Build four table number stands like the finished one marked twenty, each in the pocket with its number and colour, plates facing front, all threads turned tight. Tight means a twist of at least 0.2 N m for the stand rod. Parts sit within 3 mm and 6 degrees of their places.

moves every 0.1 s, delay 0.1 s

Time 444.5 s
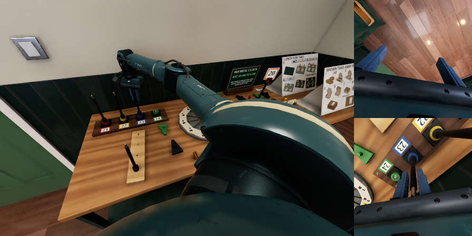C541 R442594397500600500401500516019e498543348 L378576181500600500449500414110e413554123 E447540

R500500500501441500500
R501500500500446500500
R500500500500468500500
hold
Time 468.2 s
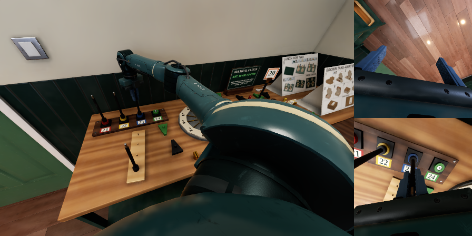C541 R441594397500600501564500577011e498543348 L378576181500600500449500414110e413554123 E447540

R500500500499501500537
hold
hold
hold
hold
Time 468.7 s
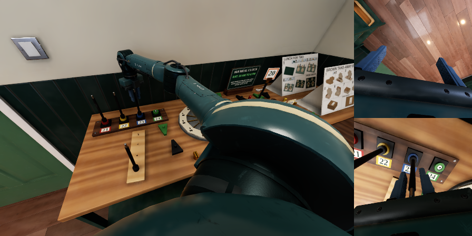C541 R441594397500600500565500576032e498543348 L378576181500600500449500414110e413554123 E447540

hold
R500501500501500501500
R499501502506500506500
R498501503511500512500
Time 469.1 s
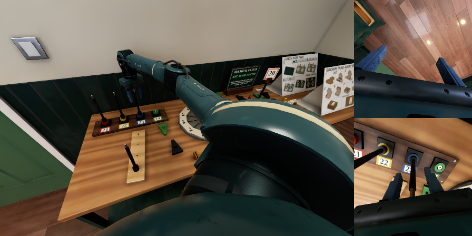C541 R441594397499600500565500576048e499543348 L378576181500600500449500414110e413554123 E447540

R498501504515501518500
R496502504518501522500
R496505504520501524500
R497511503522500526500
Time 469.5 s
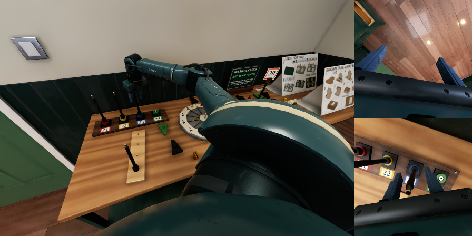C541 R440595399475594522565499576048e521548353 L378576181500600500449500414110e413554123 E447540

R499517502522500527500
R500519500520500524500
R499523498515499519500
R498529497508499510500
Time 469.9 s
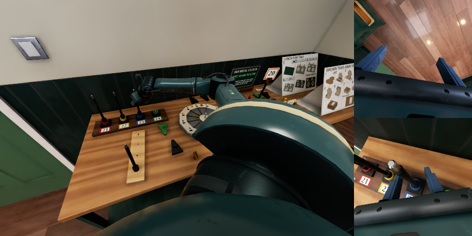C541 R440602400445568549566499575048e542555352 L378576181500600500449500414110e413554123 E447540

R499533499
R499529500
R500521501
R500511500
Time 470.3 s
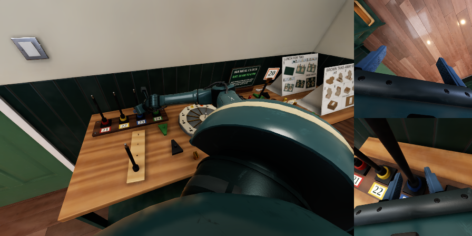C541 R440615399439559553565500576048e543561350 L378576181500600500449500414110e413554123 E447540

hold
hold
hold
hold
R500500498500500500461
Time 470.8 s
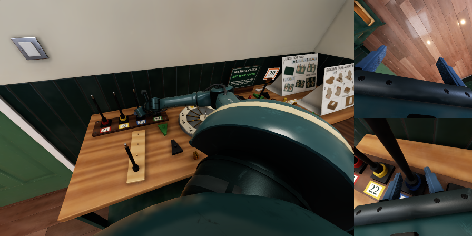C541 R440617399439559553565500576048e542563350 L378576181500600500449500414110e413554123 E447540

R500501497
R500501498
hold
hold
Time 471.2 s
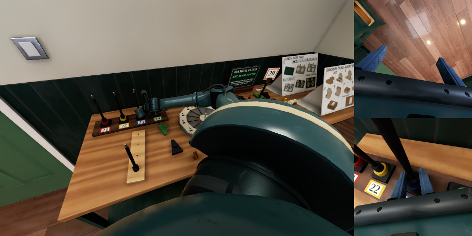C541 R439618398439559553565500576024e542563350 L378576181500600500449500414110e413554123 E447540

R500500500
hold
hold
R500501500500503500500
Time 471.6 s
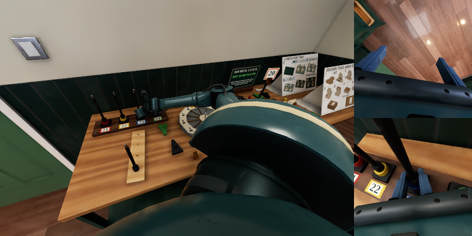C541 R439618398439559553565500576023e542563350 L378576181500600500449500414110e413554123 E447540

R501501500500506500500
R501501501500508500500
R501501501500508500500
R501501500500507500500
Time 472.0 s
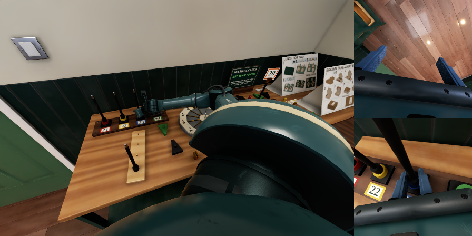C541 R440618398443559557571500571023e542564350 L378576181500600500449500414110e413554123 E447540

R500500500500499500500
hold
hold
hold
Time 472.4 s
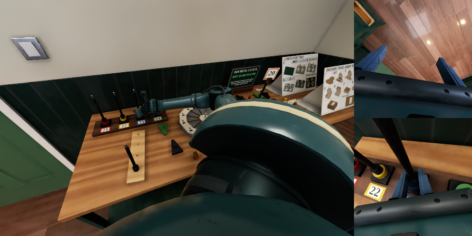C541 R440618398443559557571500571023e541564350 L378576181500600500449500414110e413554123 E447540

hold
R500500500500500500518
hold
hold
hold
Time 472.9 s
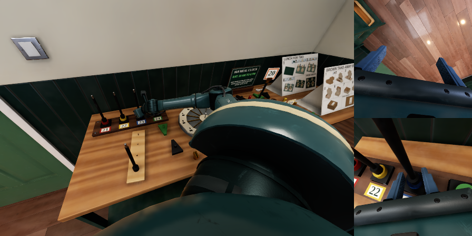C541 R440618398443559557571500571040e541564350 L378576181500600500449500414110e413554123 E447540

hold
hold
R500495500
R500481500
R500465500
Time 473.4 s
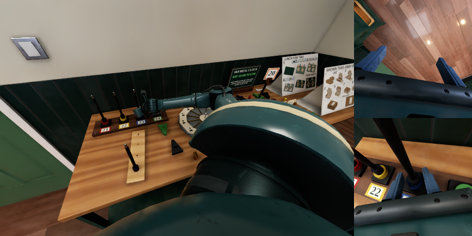C541 R440616398443559557571500571041e542564350 L378576181500600500449500414110e413554123 E447540

R500451500
R500441500
R500437499e505477503
R501438498500499500500
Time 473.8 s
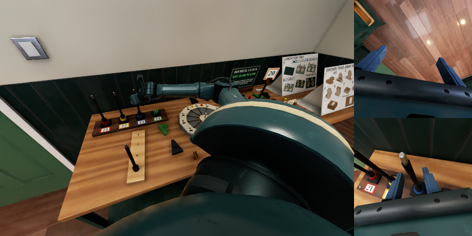C541 R439593398443559557571500571041e544557351 L378576181500600500449500414110e413554123 E447540

R501443492498494498500
R501453483497488496500
R503473467496479494500
R505494453495472492500
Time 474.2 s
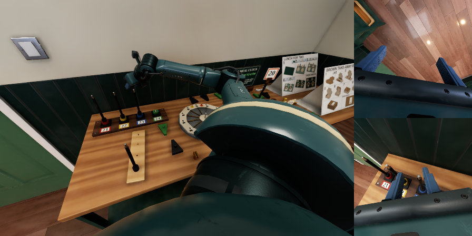C541 R440571392438563548561500579041e546549352 L378576181500600500449500414110e413554123 E447540

R506503450495467490500
R506506453496465488500
R506506454498463487500
R507506455499463487500
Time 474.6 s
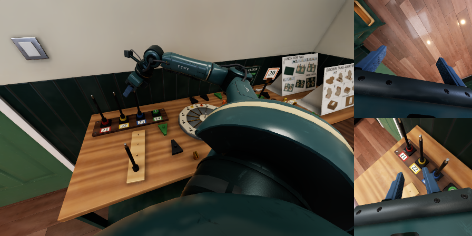C541 R443571371435575511516499599041e550547351 L378576181500600500449500414110e413554123 E447540

R509507456501462487500
R510506458503463487500
R510505459505463488500e480497504
R510505460506463488500e478496504
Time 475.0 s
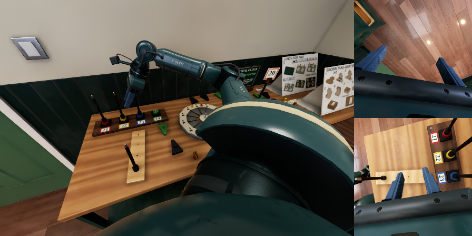C541 R446574352454587481461499592041e544547352 L378576181500600500449500414110e413554123 E447540

R511506461508463489500e475495504
R510505463509463490500
R510504464510463492500
R510504464512463494500
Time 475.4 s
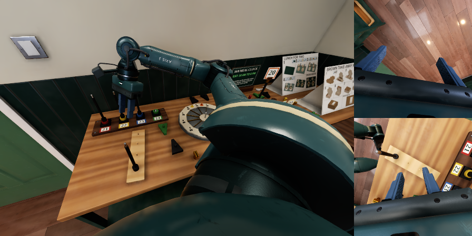C541 R451575335482595474417500556041e534544354 L378575181500600500449500414110e413554123 E447540

R509504466513464495500
R508504466513464497500
R507504467512465499500
R506503470511468500500e480493498
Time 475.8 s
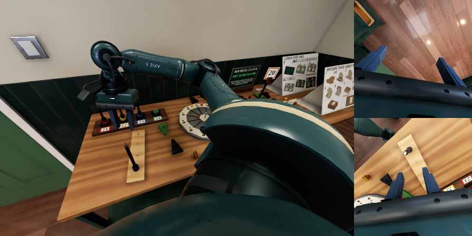C541 R455577320499599488400499503041e524543354 L378575181500600500449500414110e413554123 E447540

R504502476509474501500e485490498
R503502484506483501500e493488499
R502501492503492501500
hold
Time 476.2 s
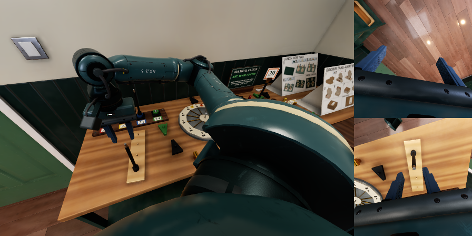C541 R457578311500600500405500469041e517540353 L378576181500600500449500414110e413554123 E447540

R500500500499500500500
hold
hold
R498514501500500500488
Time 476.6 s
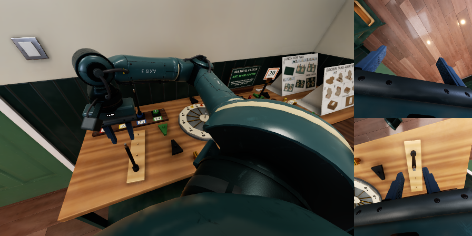C541 R457578311500600500405500469041e517539353 L378576181500600500449500414110e413554123 E447540

R496528501
R497538501
R499541500
R500535500
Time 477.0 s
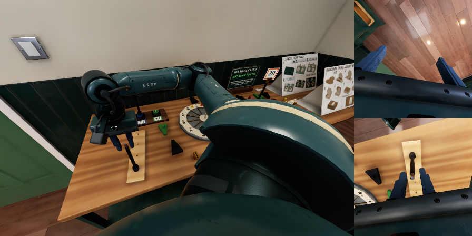C541 R456591311500600500405500468029e517544353 L378576181500600500449500414110e413554123 E447540

R500526501
R500514500
R500504500
hold
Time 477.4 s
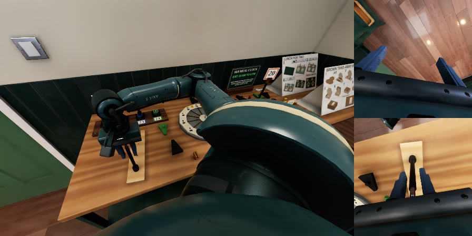C541 R456600311500600500405500468029e518550353 L378576181500600500449500414110e413554123 E447540

hold
hold
hold
R500499500
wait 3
R500500500500500500471
hold
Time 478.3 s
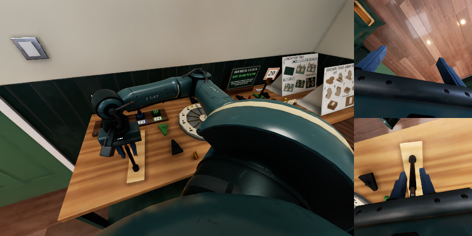C541 R456600311500600500405500468029e518550353 L378576181500600500449500414110e413554123 E447540

hold
hold
hold
hold
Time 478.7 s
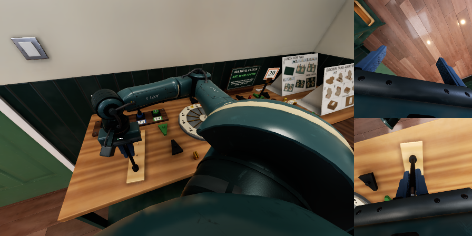C541 R456600311500600500405500468012e518550353 L378576181500600500449500414110e413554123 E447540

hold
hold
R500488500
R500475503
R502469516
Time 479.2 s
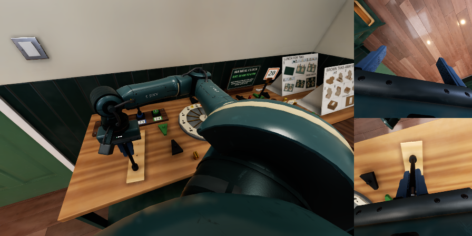C541 R456597311500600500405499468011e518549353 L378576181500600500449500414110e413554123 E447540

R503470532e517484503
R505480547e525489502
R506493557e527496501
R506499561
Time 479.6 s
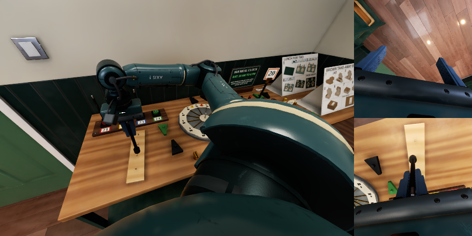C541 R457586327500600499405500469011e525544354 L378576181500600500449500414110e413554123 E447540

R506500562501499500500
R506500561
R506500561
R505500561500499500500
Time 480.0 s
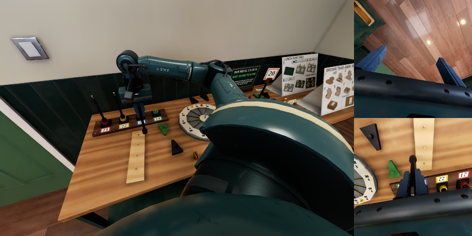C541 R460587354500600500405500468011e534544354 L378576181500600500449500414110e413554123 E447540

R505499561
R505499560501499500500
R505500561
R505500559
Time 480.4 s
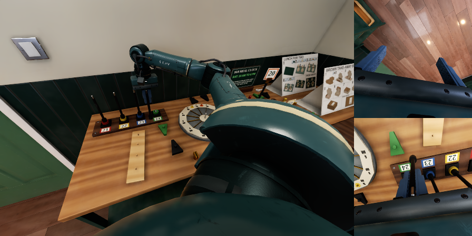C541 R463586381500600499406500467011e533544354 L378576181500600500449500414110e413554123 E447540

R504500556
R502501544
R501502530
R500501515
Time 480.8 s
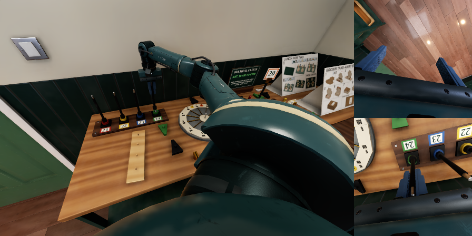C541 R466587403500600499406500467011e522542354 L378576181500600500449500414110e413554123 E447540

hold
hold
hold
R499506499
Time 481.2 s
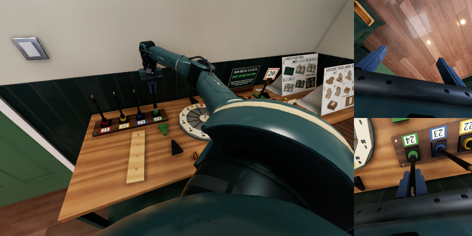C541 R466587405500600500406500466011e519542353 L378576181500600500449500414110e413554123 E447540

R499512499
R499512500
R499509500
R500507499
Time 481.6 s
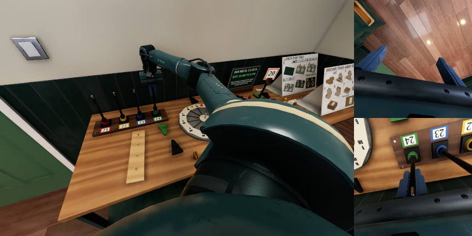C541 R465591405500600500406500466011e519544353 L378576181500600500449500414110e413554123 E447540

R500506500
R500504500
hold
hold
